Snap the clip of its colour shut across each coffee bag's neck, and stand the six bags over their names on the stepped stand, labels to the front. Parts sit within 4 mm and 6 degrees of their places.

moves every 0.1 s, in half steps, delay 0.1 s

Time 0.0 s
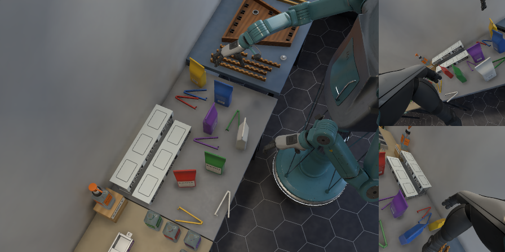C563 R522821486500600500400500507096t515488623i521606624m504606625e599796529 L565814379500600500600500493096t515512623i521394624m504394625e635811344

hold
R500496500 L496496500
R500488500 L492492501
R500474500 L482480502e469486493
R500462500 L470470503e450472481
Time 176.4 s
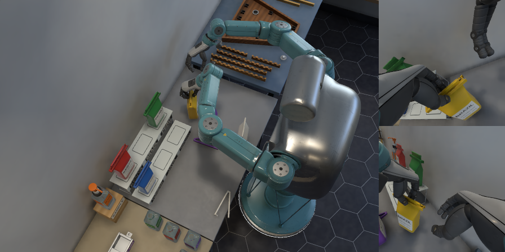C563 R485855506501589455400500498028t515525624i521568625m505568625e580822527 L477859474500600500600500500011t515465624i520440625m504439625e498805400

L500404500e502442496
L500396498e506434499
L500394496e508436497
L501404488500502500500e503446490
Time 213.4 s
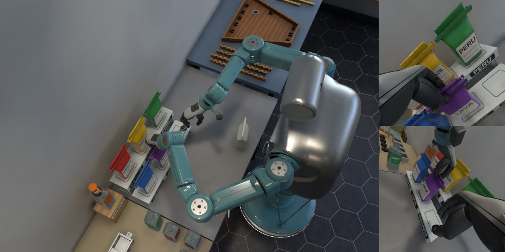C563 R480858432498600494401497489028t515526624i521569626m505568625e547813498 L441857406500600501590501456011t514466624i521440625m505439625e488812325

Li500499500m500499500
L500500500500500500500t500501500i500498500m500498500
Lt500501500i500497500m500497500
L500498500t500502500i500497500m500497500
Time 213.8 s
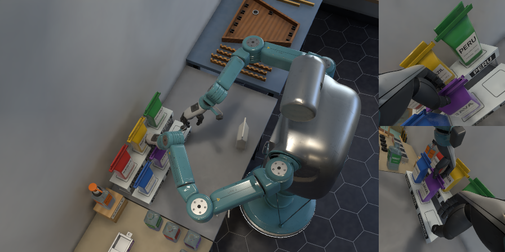C563 R480858432498600494401497489028t515526624i521569626m505568625e547813498 L441857406500600501590501456015t514468625i521438625m505438625e488812325

L500494500t500507500i500493500m500494500
L500484500i500495500
L500470500t501505500m500497500
L500458500
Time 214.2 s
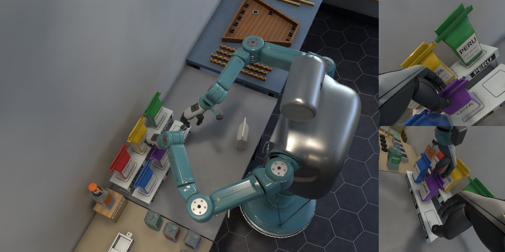C563 R480858432498600494401497489028t515526624i521569626m505568625e547813498 L441855406500600501590500456027t514474625i521432625m505432625e488811325

L500450500
L500452500
L500464500
L500478500
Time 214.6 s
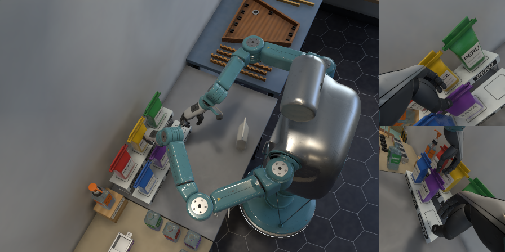C563 R480858432498600494401497489028t515526624i521569626m505568625e547813498 L441845406500600501590501456028t515475625i521432625m505432625e487808326

L500488500
Le500490498
hold
hold
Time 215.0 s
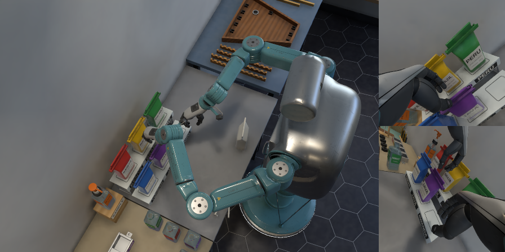C563 R480858432498600494401497489028t515526624i521569626m505568625e547813498 L441843406500600501590501456028t515475625i521432625m505432625e487806326

hold
B499500499
B491499490
B477497474
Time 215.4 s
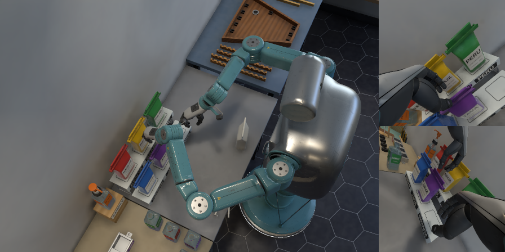C563 R480858433498600494401497489028t515526624i521569626m505568625e549813499 L441843406500600501590501456028t515475625i521432625m505432625e488807327

B463496456
B452495444
B448495440
B450495442
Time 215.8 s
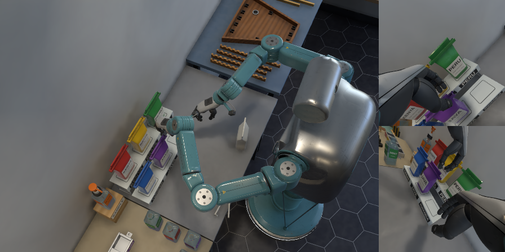C563 R502858443497600494400497503028t515526624i521569626m505568625e583813498 L460843422500600501583500444028t515475625i521432625m505432625e495806337

B458496451
B472497467
B488499485
hold
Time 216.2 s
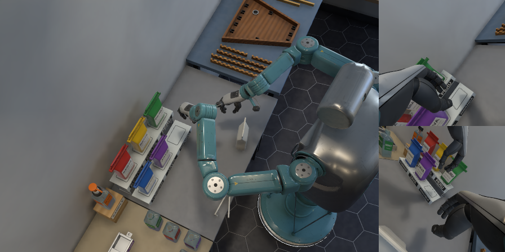C563 R524857448496600495401497516028t515526624i521569626m505568625e606813494 L479843433499600501575501434028t515475625i521432625m505432625e502806344

hold
R500500500
hold
hold
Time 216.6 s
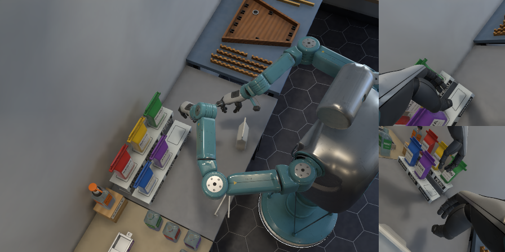C563 R522858448496600495401497516028t515526624i521569626m505568625e605813494 L478843433500600501575501434028t515475625i521432625m505432625e501807344

hold
L500502498500504500500t500498500i500502500m500502500
L505504494500508500500
L507508487500514500500
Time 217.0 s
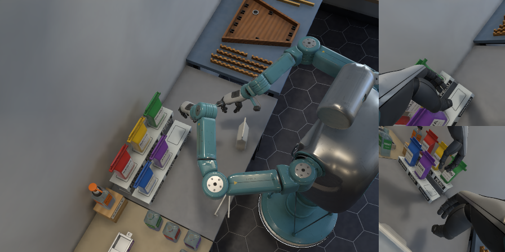C563 R522858448496600495401497516028t515526624i521569626m505568625e605813494 L478844433500600501573501432026t515474625i521433625m505433625e501807343

L512512481500520500500
L517516476500528500500
L519520472500534500500
L519524468500538498500
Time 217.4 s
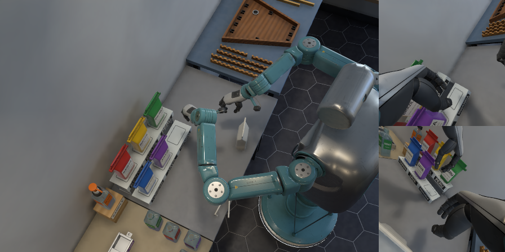C563 R522858448496600495401497516028t515526624i521569626m505568625e605813494 L481847428500600501559501419024t515473625i521434625m505434625e503808336

L519524468500540498500
L519524468500540498500
L519522468500540498500
L520522466500540500500
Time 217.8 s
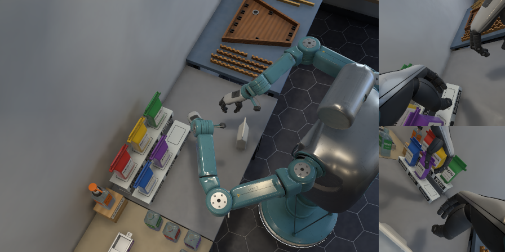C563 R522858448496600495401497516028t515526624i521569626m505568625e605813494 L485851422501600501537500407024t515473625i521434625m505434625e505810327

L522524466500538500500
L521524468500538498500
L519524468500540498500
L519524468500540500500
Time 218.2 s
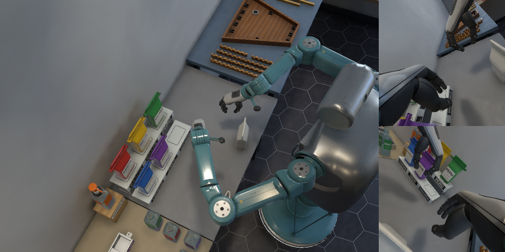C563 R522858448496600495401497516028t515526624i521569626m505568625e605813494 L489856415502600501510501401024t515473625i521434625m505434625e508811321

L519524468500540500500
L520524466500540500500
L519522468500540500500
L522524466498540500500
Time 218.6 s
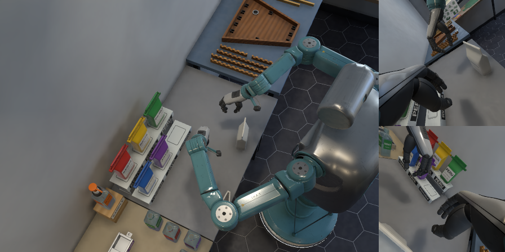C563 R522858448496600495401497516028t515526624i521569626m505568625e605813494 L494861408502600501482501402024t515473625i521434625m505434625e509812317

L521524468498540498500
L519524468498540498500
L519522468500540500500
L521522468500540500500e503498494
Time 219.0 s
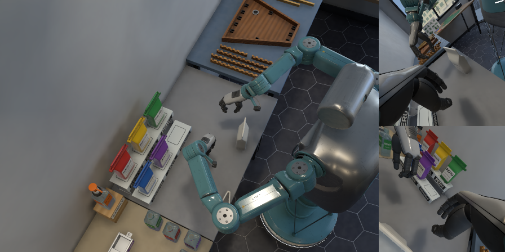C563 R522858448496600495401497516028t515526624i521569626m505568625e605813494 L498866402502600499455501411024t515473625i521434625m505434625e510813316

L522524466500538500500
L519524468498538500500
L519524468498540500500
L521524468500540500500
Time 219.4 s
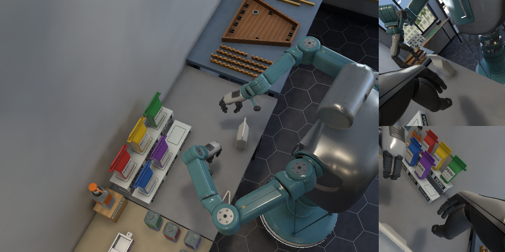C563 R522858448496600495401497516028t515526624i521569626m505568625e605813494 L502870395502600499432500427024t515473625i521434625m505434625e510814316

L521524468500540500500
L522522466498540500500
L521522468498540500500
L521524468498538500500
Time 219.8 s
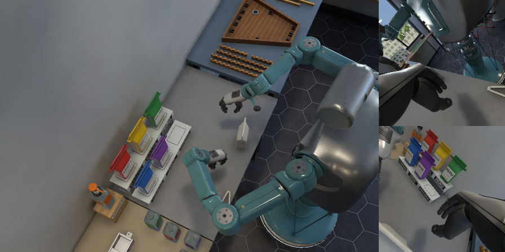C563 R522858448496600495401497516028t515526624i521569626m505568625e605813494 L507875388501600498414500449024t515473625i521434625m505434625e510815316

L521524468500538500500
L519524468500540500500
L519524468498540500500
L521522468498540500500
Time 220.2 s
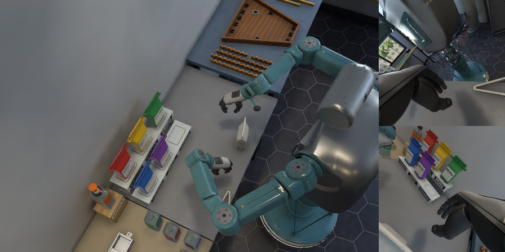C563 R522858448496600495401497516028t515526624i521569626m505568625e605813494 L511880381501600498403500476024t515473625i521434625m505434625e510817317

L522522466498538500500
L522524466500538500500
L519526468500538500500
L519530472498536500500
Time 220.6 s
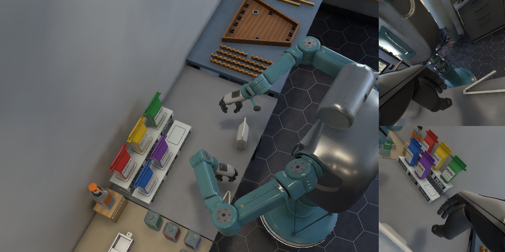C563 R522858448496600495401497516028t515526624i521569626m505568625e605813494 L515885374500600497400500504024t515473625i521434625m505434625e511818316

L517534476498532500500e497504506
L512540479500524500500
L507544487500516500500
L505538492500508500500
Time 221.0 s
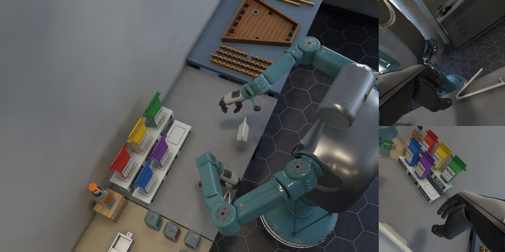C563 R522858448496600495401497516028t515526624i521569626m505568625e605813494 L518893369499600497403500524024t515473625i521434625m505434625e511820318

L502528498
L500514500
hold
L500500500
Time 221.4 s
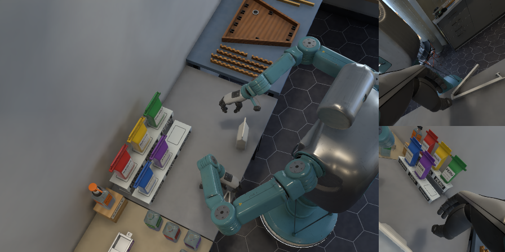C563 R522858448496600495401497516028t515526624i521569626m505568625e605813494 L519898369499600497403500526024t515473625i521434625m505434625e511822318

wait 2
L500504500
L500508502
L498516502
L498522502
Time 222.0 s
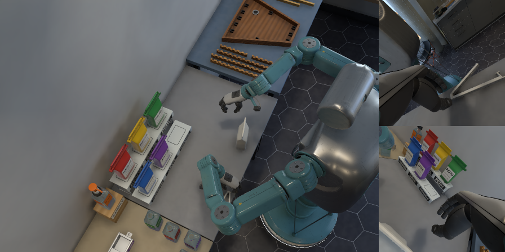C563 R522858448496600495401497516028t515526624i521569626m505568625e605813494 L518899369499600497403500526024t515473625i521434625m505434625e510822319

L500524502
L500522500
L500516500
L500510500
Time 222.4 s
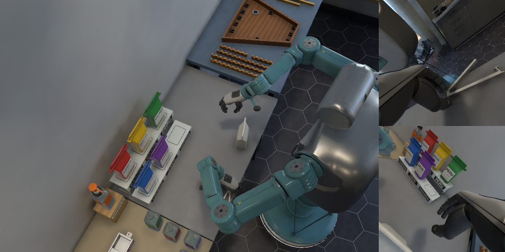C563 R522858448496600495401497516028t515526624i521569626m505568625e605813494 L518904369499600497403500526024t515473625i521434625m505434625e510824320

hold
L500502500
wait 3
Rt500494500i500505500m500506500 L500500500498500500500t500494500i500505500m500505500
Rt500489500i500511500m500511500
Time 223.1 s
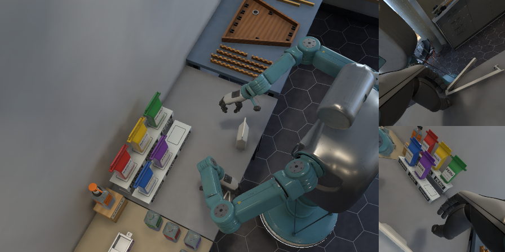C563 R522858448496600495401497516030t515525624i521569626m505569625e605813494 L518904369499600497403500526023t515472625i521435625m505434625e510825321

Rt500484500i500516500m500516500 Lt500494500i500505500m500505500
Rt500482500i500518500m500518500 Lt500494500i500506500m500505500
Rt500482500i500517500m500518500 Lt500494500i500506500m500505500
Rt500487500 Lt500499500i500501500m500505500
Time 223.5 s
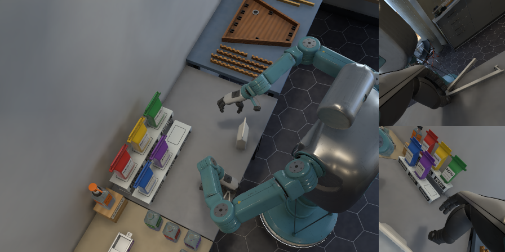C563 R522858448496600495401497516069t515505624i521590626m504589625e605813494 L518904369499600496403500526012t515467625i522440626m505441626e510825321

Lt500500499m500506500
Lm500506500
Lt500499499m500506500
Lt501490498i499507498m500500499
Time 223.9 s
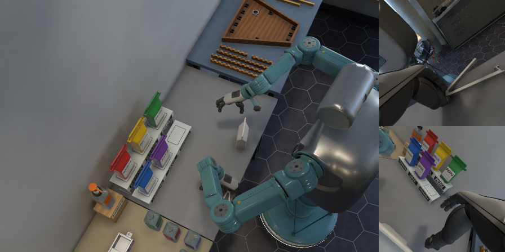C563 R522858448496600495401497516083t515498624i521595626m504596625e605813494 L518904369499600496403500526009t515468625i522439626m505448626e510825321

L500494500t501484496i499511497m500499499
L500488500t502481494i499513495m500501497
L500474500
L500462500i499515495
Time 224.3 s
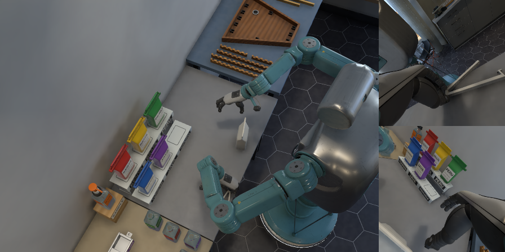C563 R522858448496600495401497516083t515498624i521595626m504596625e605813494 L518902369499600496403500526004t513463624i522439626m505449623e510824320

L500448500t504486495
L500434500
L500418502
L500406502
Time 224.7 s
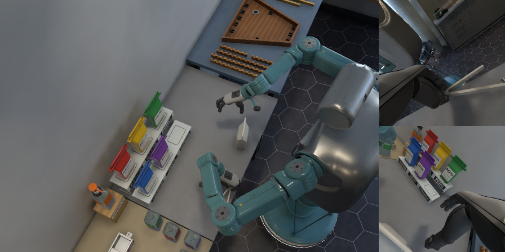C563 R522858448496600495401497516083t515498624i521595626m504596625e605813494 L518888369499600496403500526003t513463624i522439627m505450623e511819317

L500398502
L500396502
L497402506
L493412513t505486496i498516494e493478507
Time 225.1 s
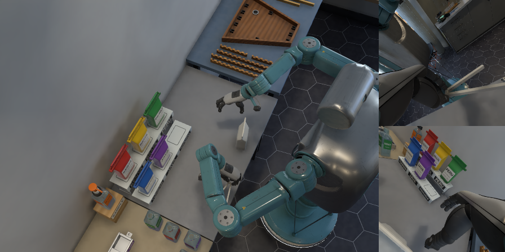C563 R522858448496600495401497516083t515498624i521595626m504596625e605813494 L518867370499600496403500526003t513463624i522439627m505450623e511813314

L485428527e485484525
R500500500 L478444538498500500500e478488542
R505498494 L470460553498500502500e474500556
R511492487 L463474565e473506570
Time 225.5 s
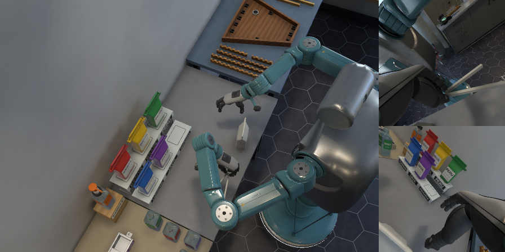C563 R523858448497600495401497516083t515498624i521595626m504596625e605813494 L514855377499600496403500526004t513463624i522439626m505450623e507811322

R521484476 L456488578498498502500e471502587
R532480463 L451496587496498502500t506485495e472488600
R544472448 L450500595e477474606
R553464437 L454500598498498504500e487464605
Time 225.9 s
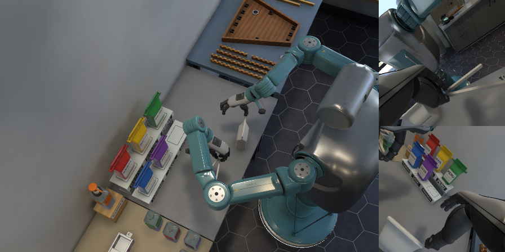C563 R530852439496600495401497516083t515498624i521595626m504596625e605811494 L503853397498600493403500525004t514463624i522439626m505450623e502809341

R560460430 L463500601498498504500e497460610
R562460428 L475500604498498504500e504472617
R553464433 L491502604498498504500e513488612
R540468442500502498500 L508502597498498504500
